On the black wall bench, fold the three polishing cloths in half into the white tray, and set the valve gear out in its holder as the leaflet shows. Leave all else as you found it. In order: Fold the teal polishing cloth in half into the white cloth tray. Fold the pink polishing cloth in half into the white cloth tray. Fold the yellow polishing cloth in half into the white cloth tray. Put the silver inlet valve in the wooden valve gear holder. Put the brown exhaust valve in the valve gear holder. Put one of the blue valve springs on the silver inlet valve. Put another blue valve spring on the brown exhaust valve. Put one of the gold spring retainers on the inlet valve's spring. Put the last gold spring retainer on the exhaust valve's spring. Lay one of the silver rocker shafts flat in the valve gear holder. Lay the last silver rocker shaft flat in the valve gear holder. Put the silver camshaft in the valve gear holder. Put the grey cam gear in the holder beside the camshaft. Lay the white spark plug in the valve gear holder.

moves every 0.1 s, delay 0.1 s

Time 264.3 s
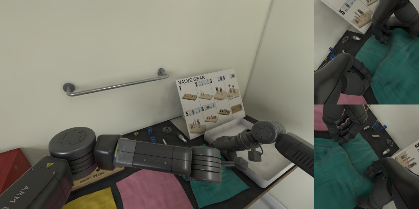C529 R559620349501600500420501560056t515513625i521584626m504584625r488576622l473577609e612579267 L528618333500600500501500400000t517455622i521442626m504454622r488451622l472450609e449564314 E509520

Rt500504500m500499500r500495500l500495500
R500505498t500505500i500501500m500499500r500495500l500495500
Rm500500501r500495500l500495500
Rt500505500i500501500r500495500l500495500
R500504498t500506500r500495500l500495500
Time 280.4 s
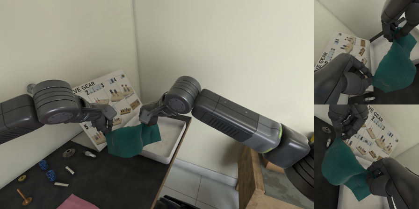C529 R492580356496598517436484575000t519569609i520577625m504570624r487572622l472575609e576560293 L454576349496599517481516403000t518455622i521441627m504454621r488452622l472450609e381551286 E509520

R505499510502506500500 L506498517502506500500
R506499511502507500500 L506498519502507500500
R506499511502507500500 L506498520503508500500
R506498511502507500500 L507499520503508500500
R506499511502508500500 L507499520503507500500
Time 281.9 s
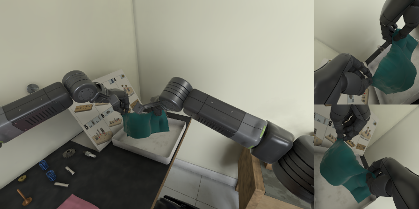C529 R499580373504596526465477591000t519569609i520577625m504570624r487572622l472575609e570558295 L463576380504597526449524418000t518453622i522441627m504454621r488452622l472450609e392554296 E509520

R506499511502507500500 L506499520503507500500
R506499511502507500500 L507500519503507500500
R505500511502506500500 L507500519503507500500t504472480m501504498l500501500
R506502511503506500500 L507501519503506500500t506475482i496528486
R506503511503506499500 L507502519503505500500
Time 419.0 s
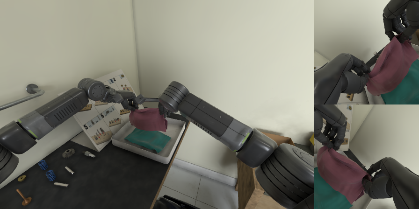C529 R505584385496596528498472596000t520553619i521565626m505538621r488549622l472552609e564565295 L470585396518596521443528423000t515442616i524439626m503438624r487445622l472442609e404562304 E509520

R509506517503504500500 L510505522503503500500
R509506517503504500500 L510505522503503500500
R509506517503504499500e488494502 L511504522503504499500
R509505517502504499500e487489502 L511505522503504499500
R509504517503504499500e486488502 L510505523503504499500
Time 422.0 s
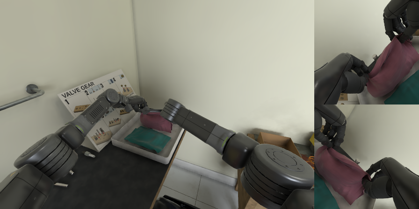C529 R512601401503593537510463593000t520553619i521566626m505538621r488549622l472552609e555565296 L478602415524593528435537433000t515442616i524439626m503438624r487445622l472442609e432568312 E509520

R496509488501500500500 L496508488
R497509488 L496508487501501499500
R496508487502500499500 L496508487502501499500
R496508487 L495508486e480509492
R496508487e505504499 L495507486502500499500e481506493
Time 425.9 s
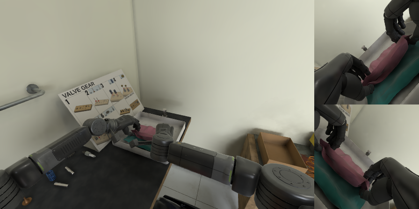C529 R503616382506589544508455589018t515530624i521563626m504564625r488563622l473565609e564577293 L469617396527589535436544437018t515470624i521437625m504437626r487437622l472435609e401583298 E509520

R500495497498500501500t500497500i500503500m500503501r500503500l500503500e500495501 L499496497498500501500t500503500i500497500m500497500r500497500l500497500
R500496497t500498500i500502500r500502500l500502500e499494501 L500496496498500501500t500501500i500499500m500499500r500498500l500499500
R500495497498500501500t500496500i500504500m500504500r500504500l500504500 L500496496498500501500t500504500i500496500m500496500r500496500l500496500
R500495496t500498500i500501500m500502500r500501500l500502500 L500495496t500502500i500498500m500498500r500498500l500498500
R500495497498500501500t500495500i500504500m500504500r500504500l500505500 L500495496499500501500t500505500i500495500m500495500r500495500l500495500
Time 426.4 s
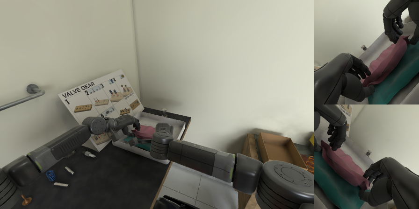C529 R502615381505591542508458590026t515527625i521567626m504567626r488568622l473570609e564575294 L469616395526591533436542436025t515473625i521433626m504433626r487432622l472431609e400582298 E509520

R499496497498500501500t500498500i499501500m500501500r500501500l500501500 L500495496498500501500t500501500i500499500m500499500r500499500l500499500
R499496497498500501500t500495500i499505500m500505500r500505500l500505500 L500495497498500501500t500506500i500495500m500495500r500495500l501495500
R500496496498500501500 L500495497498500501500
L500497497
Ll500499500
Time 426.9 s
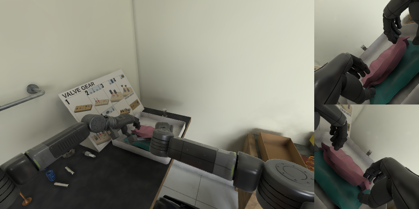C529 R501614379503592539508461592037t515521624i521573626m504573626r488574622l473576609e565574294 L468614394525592530435539435037t514479625i521427626m504427626r487426622l473424609e400580298 E509520

hold
hold
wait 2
R501496499499501501500t500499500i500501500r500501500 L500496499499499500500i500499500l500499500
R501493498498502502500m500501500l500501500 L500493498497497501500t501501500m500499500r500499500
R501490498496503504500t500499500 L499489498494496501500l500499500
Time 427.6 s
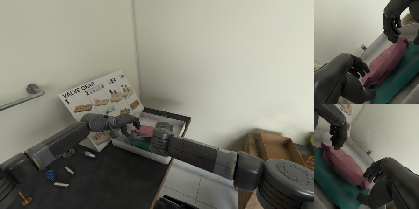C529 R502613379503593537510462592040t515519624i521574626m504574626r487575622l473577609e565574294 L468613394524593529436538433040t514481625i521426626m504426626r487425622l473423609e400580298 E509520

R502488497494503505500t500498500i500501500m500502500r500501500l500502500 L499487498492496501500i500499500m500498500r500498500l500498500
R503487497494504505500 L499487498491495500500t500501500
R503487497494504505500i500502500r500502500 L499487498492495500500t500502500i500498500m500498500
R502487497494504505500m500501500l500501500 L499487498492495501500
R502487497493504505500t501498500i500502500m500501500r500502500l500501500 L498486499492495501500r500499500l500499500
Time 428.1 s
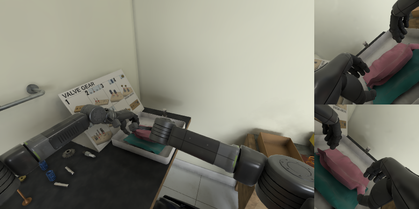C529 R502608378497596529518472594044t514518624i521576626m504576626r487577622l472579609e564572294 L467608393522596518441528424044t515483625i521424626m504423626r487423622l473421609e401575300 E509520

R502487497493504506500l500501500 L499486499491494501500
R502487497493504506500t500498500m500501500l500502500 L498487498491494501500t500501500i500499500m500499500r500498500l500498500e507486507
R502487498494504505500r500501500 L499486498491495501500e507485507
R502487497494504505500t500499500i500501500m500502500r500501500 L498486498492495501500t500502500i500498500m500498500
R502488497494504505500t500499500r500501500 L498487498492495501500l500499500
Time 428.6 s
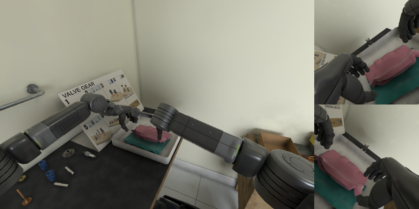C529 R502602377490598518527485595047t515516624i521578626m504578626r487578622l472581609e563568295 L466602392519598505448515416047t515484625i521422626m504422626r487421622l472419609e403568303 E509520

R502487497494504505500t500499500i500502500r500501500l500501500 L498487498492495500500r500499500
R502489497495504504500 L499489498493496500500
R502491497496503503500 L500491498494497500500
hold
R501498499499500501500e499496500
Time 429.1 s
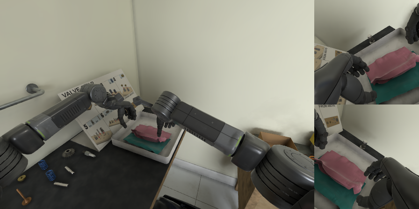C529 R502597375484598510533496594050t515515624i521579626m504579626r487579622l472582609e562566295 L465597391519598495454504411049t515485625i521421626m504421626r487421622l472419609e406564305 E509520

hold
hold
hold
hold
R502499501501499499500t500502500i500498500m500498500r500498500l500498500 L502499501501501501500t500499500i500501500m500501500r500502500l500502500
R502501504t500507499i500496499m500498499r500494500l500494500 L504500503502503500500t500492499i500505499m500503499r500506500l500506500
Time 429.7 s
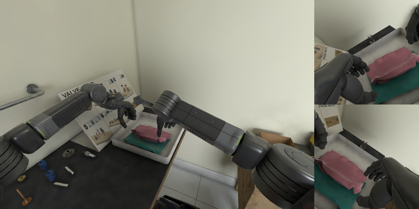C529 R502597376483598510533496594050t515515624i521579626m504579626r487579622l472582609e562565296 L465598391518598495454504411049t515485625i521421626m504421626r487421622l472419609e407564305 E509520

R503502508503497498500t500502500i500498500m500497500r500498500l500498500 L506502506503504500500t500497500i500503500r500502500l500501500
R503504510503496497500t500504500i500495500m500495500r500494500l500495500 L507504507504505499500t500496500i500505500m500505500r500506500l500504500
R503504511504496497500t500503500i500495500m500495500r500494500l500495500 L508504508505506500500t500497500i500505500m500504500r500506500l500504500
R503504511504496497500t500506500i500493500m500493500r500492500l500493500 L508503508505507500500t500494500i500508500m500506500l500507500
R502503511504495498500t500510500i500495500r500494500 L509503508505507500500t500491500m500510500r500506500
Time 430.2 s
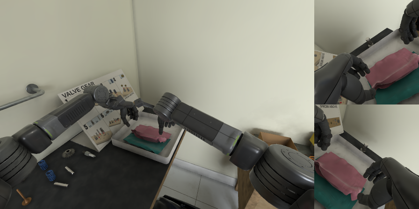C529 R504599381487598513527491596037t515521624i521573625m504573625r487571622l472574609e561565296 L468600395518598499447509416036t515479624i521428625m504427625r487429622l472425609e410565307 E509520

R503504511503495498500t500510500i500493500m500493500r500494500l500493500 L508503508505506499500t500489500i500507500m500507500r500506500l500506500
R503504511503496497500t500509500r500494500 L508504508505506499500t500491500i500506500m500506500r500506500l500505500
R503505511504496497500t500503500i500494500m500493500r500494500l501495500 L507505508504506499500t500496500i500506500m500505500r500506500l500507500
R502506509503497498500t500503500i500495500m500495500r500494500l501494500e495500500 L507506506503505500500t500497500i500506500m500505500r500506500l500506500
R502508507502498499500t500503500i500494500m500495500l500495500e497498499 L505507505503503500500t500497500i500505500m500505500r500505499l500506500
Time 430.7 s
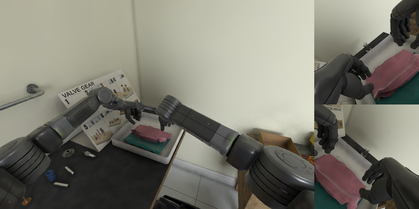C529 R505602387490598518519484597016t515532624i521563626m504563626r487561622l472565609e559566296 L471602400520598504438516423014t515467624i521438626m504437625r487438622l472435609e416567309 E509520

R502509504502499499500t500504500i500495500m500495500l500496500e497499500 L504509502502502500500t500495499i500504499m500501500
R501511501t501511497i500493498m500496499e498502500 L502512500t501483494i500509496m500504498
R501513499t500501500i500498500m500498500e498503500 L501513499t500498499i500502499m500501499
R501513499e498502500 L501513499t501492497i500505499m500503499
R502510499e498500500 L501509499t501493498i499505499m500503500
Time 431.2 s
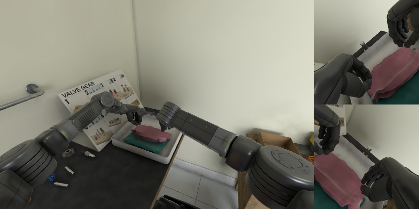C529 R505608389491598519518482597003t516539623i521556625m504557625r487558622l473560609e558566296 L472608402520598505436517425000t515458622i521446624m504442624r487442621l472439609e419570309 E509520

R502507499e498499500 L501507499t502485494i499509497m501504499
R501503499 L501503499t500507503i500496501m500499501
Lt500509503
hold
hold
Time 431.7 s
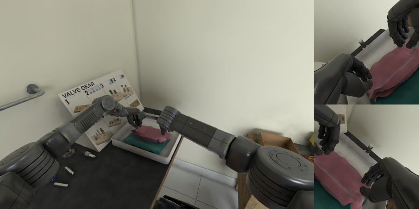C529 R505611389491598519518482597006t515536624i521557626m504557626r487558622l473560609e558566296 L472612402520598505436517425003t515462624i521443625m504443625r487442621l472439609e420572309 E509520

hold
R500499497 L500498497
R500500496 L499499496
R499502494 L499501495
R499503493 L499503494
R498503492 L499503493
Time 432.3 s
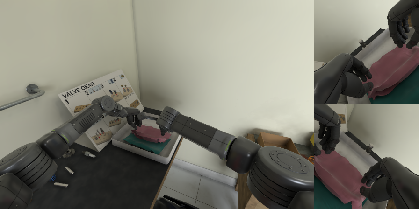C529 R505612388491598519518482597006t515536624i521557626m504557626r487558622l473560609e559567296 L472612401520598505437517425006t515464624i521443625m504443625r487442621l472439609e419572309 E509520

R498503492 L498503493
R498503492 L498502494
R498503492500499501500 L498503494
R498502492 L499502493
R497502492 L498502493
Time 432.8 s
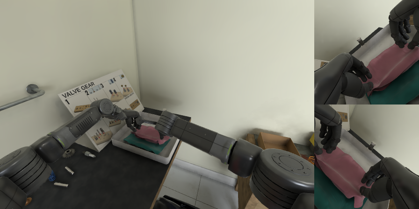C529 R503614385491598519517482597006t515536624i521557626m504557626r487558622l473560609e561568295 L471614399520598505436517425006t515464624i521443625m504443625r487442621l472439609e415574307 E509520

R497502491 L498502493
R497502491 L498502494
R498502492 L499502494
R498502492 L498502494
R499502493 L499502494
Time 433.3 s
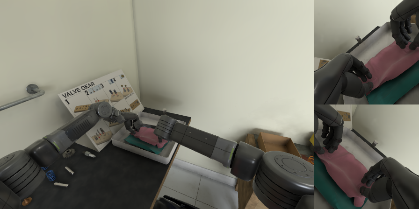C529 R502616381491598519517482597006t515536624i521557626m504557626r487558622l473560609e562570295 L470616396520598505437517425006t515464624i521443625m504443625r487442621l472439609e412576306 E509520

R499501495 L499500495
R499500497 L500499497
R500499498
hold
hold
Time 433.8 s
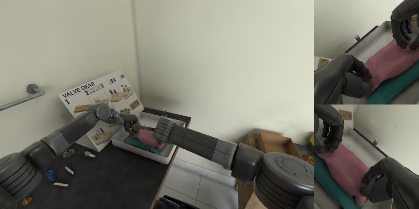C529 R501617380491598519517482597006t515536624i521557626m504557626r487558622l473560609e563570295 L469617395520598505436517425006t515464624i521443625m504443625r487442621l472439609e410576305 E509520

hold
R501500499 L501500498
L501501499
R500501499 L501502499
R500501499 L502501499
R500502499 L502501498
R501501500 L502501499
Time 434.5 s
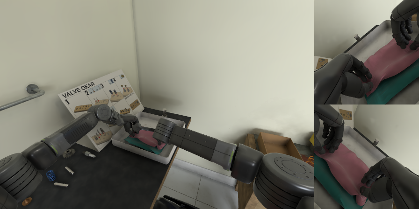C529 R501618380491598519517482597006t515536624i521557626m504557626r487558622l473560609e563571295 L469618395520598505437517425006t515464624i521443625m504443625r487442621l472439609e410577305 E509520

R500501500 L501501499
R500501499 L501501499
R500501499 L501501499
R501501499 L501501499
R501502500
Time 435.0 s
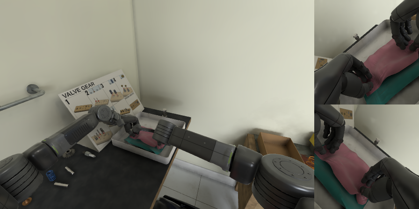C529 R500619380491598519517482597006t515536624i521557626m504557626r487558622l473560609e562572295 L469619395520598505437517425006t515464624i521443625m504443625r487442621l472439609e411577305 E509520

L501501499
hold
R501501499
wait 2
R502501501t500499501 L502501500t500501501
R503501503 L503501502
R504501505 L504501504
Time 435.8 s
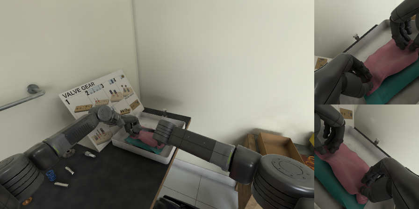C528 R501619381490598519517482597006t515537624i521557626m504557626r487558622l473560609e562572295 L470619396520598505437517425006t515463624i521443625m504443625r487442621l472439609e411577305 E509520

R505501507 L504502505t500502500
R506501508t499499500 L504502506
R506501509 L504501506
R505501509 L504501507
R505501508 L504501506
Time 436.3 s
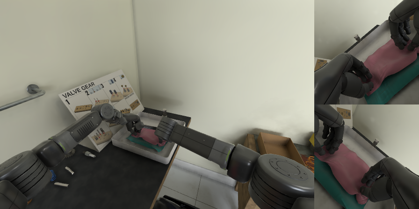C528 R502619385490598519517483597006t515537624i521557626m504557626r487558622l473560609e560572295 L471619399520598505436517425006t516464624i521443625m504443625r487442621l472439609e415577307 E509520

R505501507t499498500 L504501505
R504501505 L503501503
L502501502
R502501500 Lt499501501
hold
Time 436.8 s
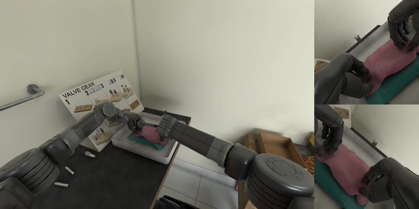C528 R504619387490598519517483597007t515536624i521557626m504557626r487558622l473560609e559572296 L472619401520598505436517425006t516464624i521443625m504443625r487442621l472439609e419576309 E509520

hold
Lt498501500
Ri500501500m500501500r500501500l500501500 Lt498502500i500499500m500499500r500499500
R501497499 L500498499
R501492499t500497501i500502500m500502500r500502500l500502500 L500493498t499504500i500498500m500498500r500498500l500498500
R501485498t500496501i500503500m500503500r500502500l500502500 L500485498t499505500i500498500m500498500
R501478497t500498500i500502500m500502500 L500478497
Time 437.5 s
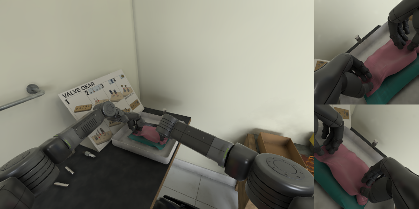C529 R504618387490598519517483597008t515535625i521558626m504558625r487559622l472561609e559571295 L472618401520598505436517425009t514465625i521442625m504442625r487441621l472439609e419576308 E509520

R500475495499501500500t500497500i500503500m500503500r500503500l500503500 L499475495500499500500t501502500i500497500m500497500r500497500l501497500
R501477493498501501500t500500499i500501500m500501500r500501500l500501500 L498476493499498500500
R500479490497502502500t500497500i500504500m500504500r500504500l500504500e503488501 L496479490497496500500t501502500i500496500m500496500r500496500l500496500
R501481488497502502500t500499500i500501500m500501500r500501500l500501500e505488501 L494481487495494500500i500498500l500498500
R500482486496503503500t500495500i500505500m500505500r500505500l500504500 L493482486495492501500t500504499i500496500m500496500r500496500l500496500
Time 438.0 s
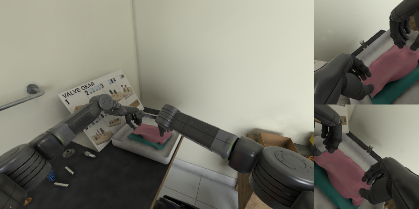C529 R504608385490598517519485597015t515532624i521562626m504562625r487562622l472565609e561566296 L471608399520598504439516423017t515469625i521438625m504437625r487437621l473435609e415572308 E509520

R500482485495503503500t500499500i500501500m500501500r500501500l500501500 L493482485494492501500t500502499i500498500m500498500r500498500l500498500
R501482485495503503500t501495500i500505500m500505500r500505500l500505500 L493482485494492501500t500504500i500496500m500496500r500496500l500496500
R501482485495503503500t501499500i500501500m500501500r500501500l500501500 L492482486494492501500
R501482485495503503500t500495500i500505500m500505500r500505500l500505500 L493482486495492501500t500504500i500495500m500496500r500496500l500495500e489486496
R500483485495503503500t500499500i500501500m500501500r500501500l500501500 L493483486495492501500i500497500l500498500
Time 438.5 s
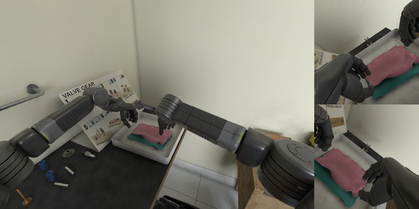C529 R503599378486598511524493597025t515527625i521567626m504567625r487568622l472569609e564561296 L467599392518598497450507414027t515474624i521433625m504432625r487432621l472430609e408567305 E509520

R500485488496503502500t500495500i500504500m500504500r500504500l500505500 L494485487495493501500t500503500i500497500m500497500r500497500l500497500
R501488491497502502500l500503500 L496489490496495501500
R501493495 L498493494
hold
hold
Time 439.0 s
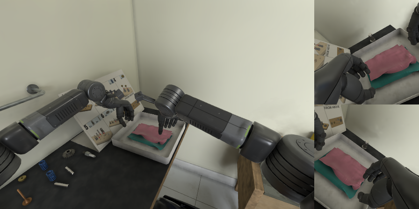C529 R503593373482598505528500596034t515522625i521571626m504571626r487572622l472574609e565559296 L464594387518598493459500409034t515478624i521429625m504428625r487428621l472426610e404562304 E509520

hold
R502499494500499499500i500501500m500501500r500501500 L501497493500498500500t500501500i500499500l500499500
R503498489500497498500t500499500i500502500m500502500r500502500l500502500 L501495485500497499500t500502500i500498500m500498500r501499500l500498500
R504498483499496497500 L502492476500495499500
R504498479499495497500t500498500i500502500 L502491470500493499500t501502500i500498500r500498500l500498500
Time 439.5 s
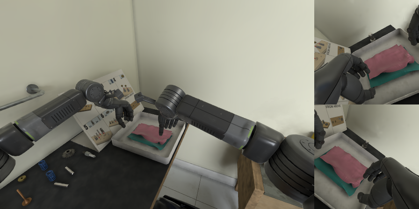C529 R503593370484599505526500597037t515521625i521573626m504573626r487573622l472575610e567559295 L464593383518598493461501408037t514479624i521427625m504427625r488427621l472425610e401562302 E509520

R505498477499494496500m500501500r500501499 L502490467499492499500i500499500
R506498477500493496500t500498500m500502500r500502499l500502500e515496497 L502490467499492499500t500502500i500499500m500498500r500498500
R506497477499493496500i500501500 L502490467499493498500i500499500l500499500
R506497477499494496500t500498500i500502500r500502500 L502490467499493498500t500502500i500498500m500498500r500498500l500498500
R505498477499494496500m500501500l501501500 L501490467499493499500
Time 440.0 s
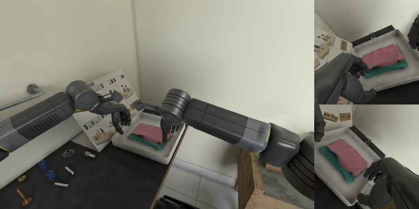C529 R506593360490599502516500599041t515519624i521575626m504575626r487576621l472578610e574557294 L464588368522597495474501404041t515481624i521425625m504425625r488425621l472423610e392561296 E509520

R505498477499494495500t500498500i500502500m500501500r500501500l501502500 L502490467499492499500t500502500i500498500m500498500r500498500l500498500
R505497477499494495500m500501500r500501500 L502490467499492499500e488494489
R505497477499494496500t500498500i500502500m500502500r500502500l500502500 L502491467499493499500t500502500i500498500r500498500l500498500e488493489
R505498477499493496500 L502490467500493499500i500499500
R505498477499493496500t500498500 L502491467499493499500t500502500i500499500m500499500
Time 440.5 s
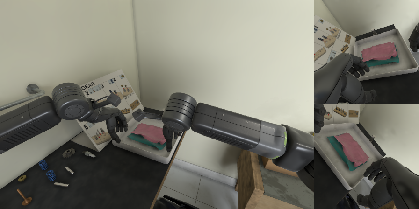C529 R508592349497600500505500600046t515517624i521577626m504577626r487578621l473580610e579556292 L465584352524597497487500401046t515483624i521422625m504423625r488422621l472420610e385559290 E509520

R504497481500495497500 L502491473499494499500
R503498486500497498500 L501493480499496499500
R502499492499498499500 L501496489500498499500
R502499497499499499500
R501499499
